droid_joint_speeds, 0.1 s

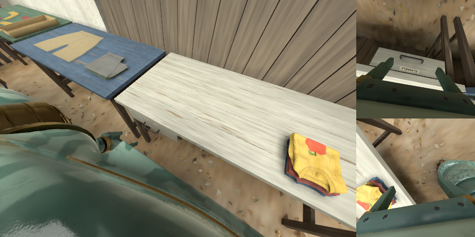R joints 104 119 -125 138 81 -75 -28, 239 -439 904, 21 1 -98, -94 26 -20, 110. L joints -27 87 -53 119 109 53 -60, 208 419 769, 65 -2 -76, 1 100 -2, 110. Torso joints 350. Base. Head 32 56. Camera 122 38 1375, 47 30 -83, 53 -85 0

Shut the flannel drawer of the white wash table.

done
